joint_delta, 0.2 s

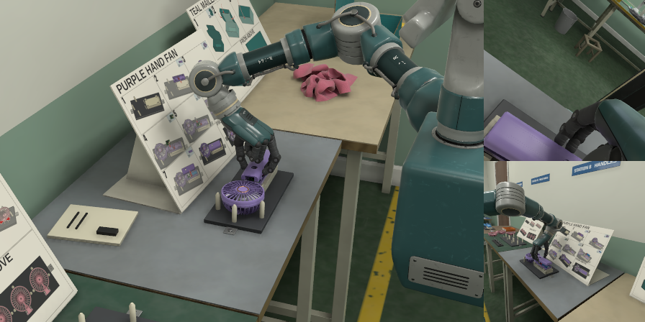R joints 110 45 -127 80 -58 106 23, 481 -300 68, 0 -3 -100, -100 -7 0, 34, tips 14 22 125, 24 71 125, 6 72 125, -10 43 55, -22 42 51. Torso joints 585. Base. Camera -3 941 783, 34 -82 -47, -92 -39 1

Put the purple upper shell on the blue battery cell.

R498507500506497490504485t501513497i499493498m500494498r500500500l501499501 B500500500
